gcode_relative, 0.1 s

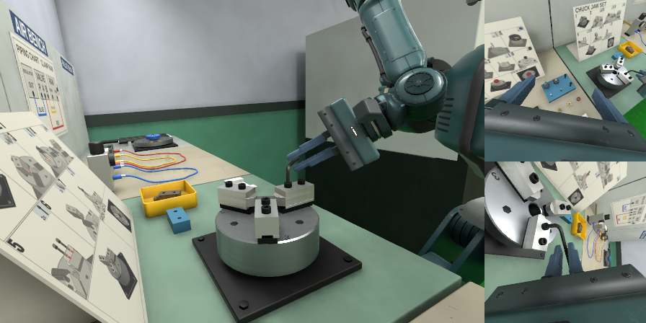R 440 -74 149, 74 -45 -50, 38 -34 86, 12. L 393 318 318, 76 -25 -60, -40 -91 -13, 110. Base. Camera 624 343 263, -19 -95 -24, -98 21 -6

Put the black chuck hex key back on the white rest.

T1 G91 G1 X0.4 Y-0.2 Z-0.2 A0.0 B0.0 C0.0 S0.0
